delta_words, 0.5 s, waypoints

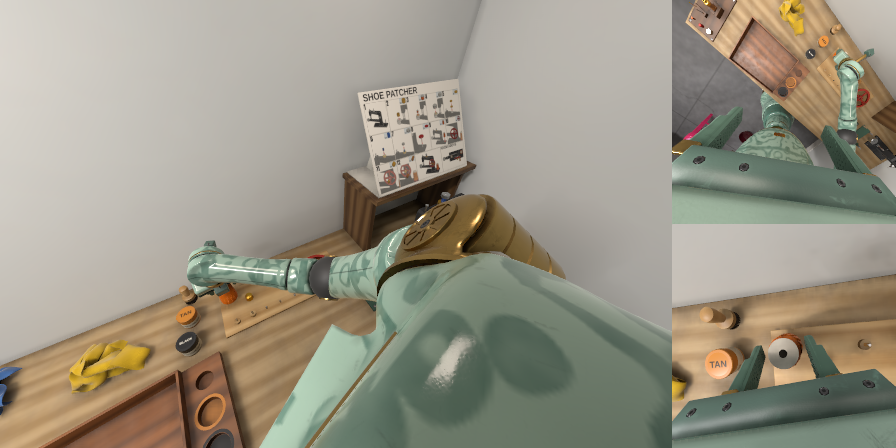R -352 609 389, -26 91 33, 81 2 59, 56. L -336 83 66, 0 100 0, 50 0 87, 110. Base. Head -60 42. Camera 1450, 0 67 74, 100 0 0

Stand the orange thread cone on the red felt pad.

R right 0 close 24 L right 0 B500500500
